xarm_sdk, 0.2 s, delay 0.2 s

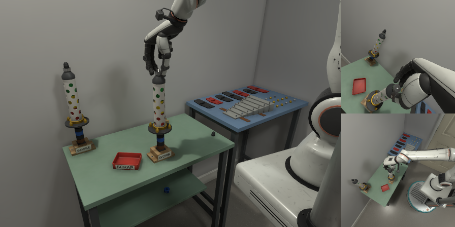R 574 277 1117, 1 -1 -100, 93 37 1, 27, tips 21 42 176, 33 93 178, 8 87 176, -15 61 80, -32 60 72. Base. Camera -230 553 1330, 84 -34 -42, -38 -93 0
arm.set_servo_cartesian([574.1, 276.9, 1116.8, 179.7, 0.9, 111.7])
arm.set_gripper_position(168)
arm.move_thumb(21.1, 42.0, 176.2)
arm.move_index(33.2, 93.0, 178.4)
arm.move_middle(8.1, 87.5, 176.1)
arm.move_ring(-14.5, 60.9, 79.6)
arm.move_little(-32.2, 59.7, 72.1)
base.move(0.0, 0.0, 0.0)

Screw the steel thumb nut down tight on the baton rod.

arm.set_servo_cartesian([574.8, 275.9, 1117.9, 179.5, 0.0, 133.3])
arm.set_gripper_position(166)
arm.move_thumb(21.2, 41.6, 175.6)
arm.move_index(33.2, 92.8, 178.3)
arm.move_middle(8.1, 86.9, 176.4)
arm.move_ring(-14.7, 61.0, 79.6)
arm.move_little(-32.4, 59.7, 72.1)
base.move(-0.1, -0.1, 0.0)
